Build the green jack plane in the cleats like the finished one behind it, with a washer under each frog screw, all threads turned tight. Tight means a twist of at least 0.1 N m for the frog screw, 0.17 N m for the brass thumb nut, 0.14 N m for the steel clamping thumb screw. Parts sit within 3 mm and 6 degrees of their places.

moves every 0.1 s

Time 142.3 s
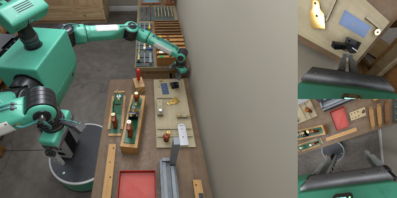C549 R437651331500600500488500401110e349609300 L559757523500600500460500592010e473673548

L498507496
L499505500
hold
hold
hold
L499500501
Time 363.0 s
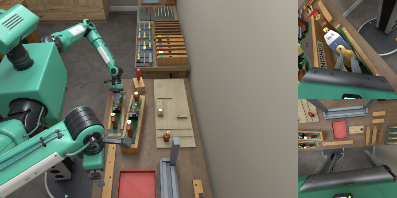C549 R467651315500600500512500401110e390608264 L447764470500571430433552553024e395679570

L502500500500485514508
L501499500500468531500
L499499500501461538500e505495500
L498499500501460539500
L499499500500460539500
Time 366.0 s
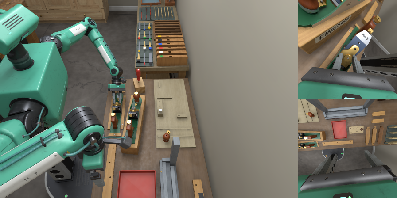C549 R467651315500600500512500401110e389608264 L448764471501571430420458457032e398676570

L500499500500477524500
hold
L499499500500499501500
hold
L499500500
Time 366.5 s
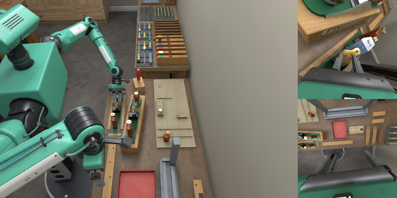C549 R467651315500600500512500401110e389608264 L448764471500571430433448447032e399675570

L499500500
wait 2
L498499500
L497500500
L497500500
L498500500500502497468
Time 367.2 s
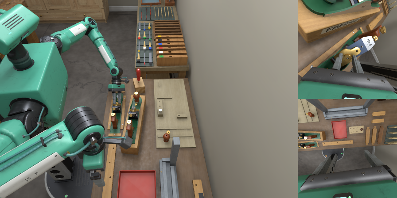C549 R467651315500600500512500401110e389608264 L448764471500571430433448447032e398676570

L499499500500516483500
L500500500500532468500
L500500500500539462500e498504500
L500500500500540461500
L500500500500540460500
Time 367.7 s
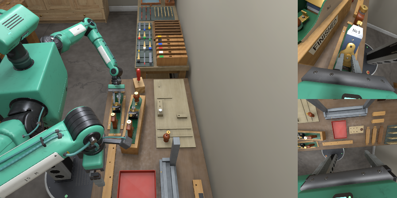C549 R467651315500600500512500401110e389608264 L448764471500571430400495495024e397677570

L500500500500538462500
L500500500500529471500e501502499
L500500500500519481500
L500500500500514486500
L500500500500513487500
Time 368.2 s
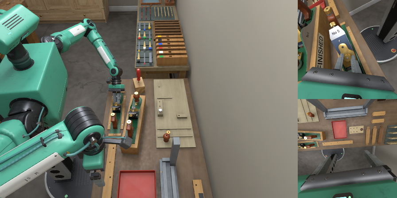C549 R467651315500600500512500401110e390608264 L448764471500571430419541541024e395679570

L500500500500513487500
L500500500500512488500
L500500500500508492500
hold
hold
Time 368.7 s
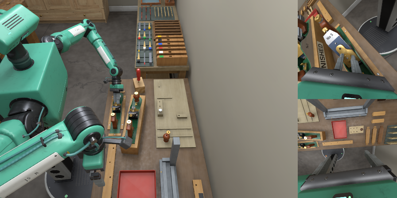C549 R467651315500600500512500401110e390608264 L448764471500571430435554554024e395679570

L499499500500483517510
L499499500500466534508
L499499500500460540500e506496499
L499499499500459540500
L499499500501460540500
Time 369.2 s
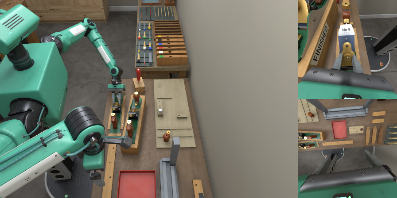C549 R467651315500600500512500401110e389608264 L448764470500571430400507507032e396678570

L499499500500460540500e506494500
L499499500500460539500
L499499500500462537500
L499500500500476524500
L499500500500491509500
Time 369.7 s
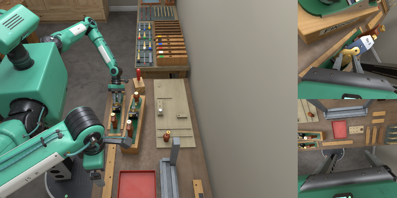C549 R467651315500600500512500401110e389608264 L448764470500571430432449447032e398676570

hold
hold
hold
L500500500
hold
L499500500500503497468
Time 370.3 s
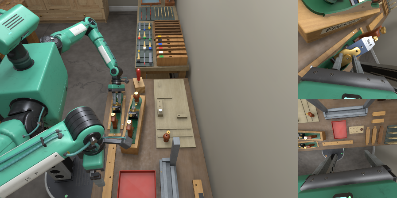C549 R467651315500600500512500401110e389608264 L448765470500571430433448447031e398676570

L499500500500517483500
L500500500500532468500
L500500500500539462500e499503500
L500500500500540460500
L500500500500540460500
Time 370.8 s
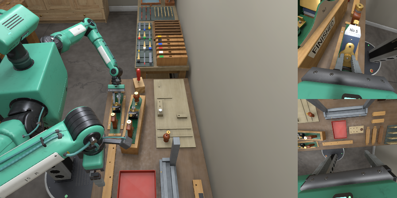C549 R467651315500600500512500401110e390608264 L448764470500571430400502502024e397677570

L500500500500540460500
L500500500500540460500
L500500500500538462500e499502500
L500500500500524476500
hold
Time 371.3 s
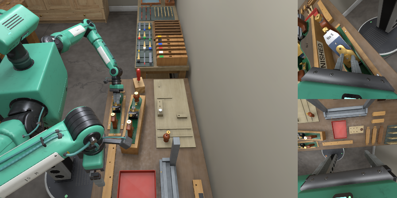C549 R467651315500600500512500401110e390608264 L447765470500571430435553554023e395679570

L500500500500501499500
hold
L500500500500497503510
L500499500500483517508
L500499500500468532500
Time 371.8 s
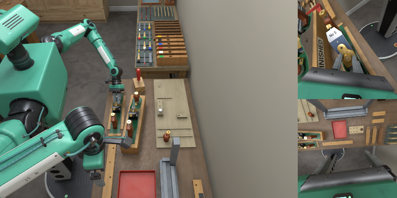C549 R467651315500600500512500401110e390608264 L448765470500571430419541541031e395679570

L499499500500461538500
L499499500501460539500
L499499500500460540500e507493500
L499499500500459540500
L500500500500460539500
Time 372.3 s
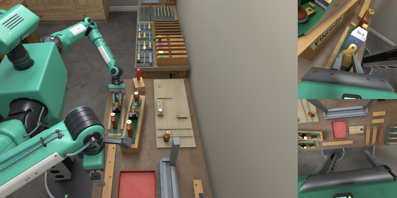C549 R467651315500600500512500401110e389608264 L448764470501572430409471469031e398677570

L499500500500463537500
L499499500500477524500
L499499500500492508500
hold
L499499500500500500500
L499499500
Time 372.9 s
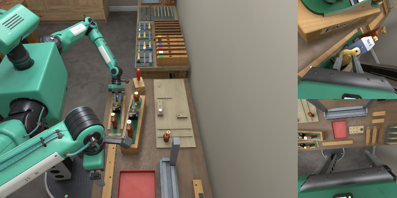C549 R467651315500600500512500401110e389608264 L448764470500571430433448447031e398676570

hold
L499500500500503497469
L499500500500517483500
L499500500500532468500e498503500
L499500500500539462500
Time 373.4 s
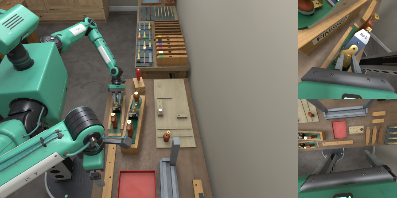C549 R467651315500600500512500401110e389608264 L448764470500572430407474473023e398677570

L499500500500540461500
L499500500500540460500
L500500500500538462500e499504499
L500500500500529472500
L500500500500519481500
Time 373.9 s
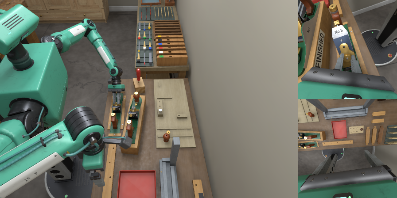C549 R467651315500600500512500401110e389608264 L447764470500572430413534535023e396679570

L500500500500515486500
L500500500500514487500
L500500500500513486500
L500500500500512487500
L499499500500498502500
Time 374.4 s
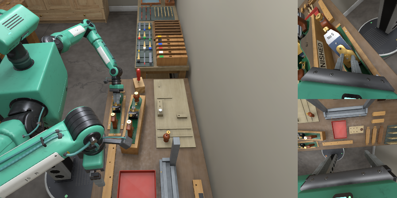C549 R467651315500600500512500401110e390608264 L447765470500571430432551552023e395680570

hold
hold
hold
hold
L499499500500486514510
L499499500500472528508
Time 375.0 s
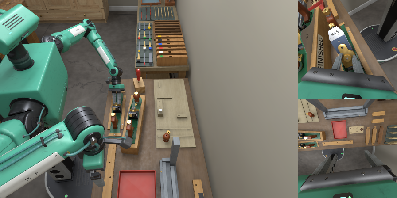C549 R467651315500600500512500401110e389608264 L447764470500571430414536536033e395680570

L499499500500467533500
L499500500500467533500e506495500
L499500500500467533500
L500499500500470530500
L499499500500481519500
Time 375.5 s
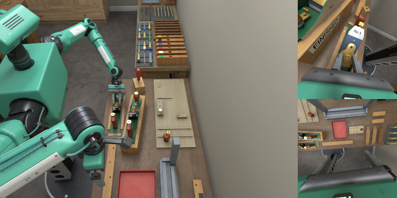C549 R467651315500600500512500401110e389608264 L448764470500571430404480480031e397678570

hold
hold
hold
L499500500500500500469
hold
hold
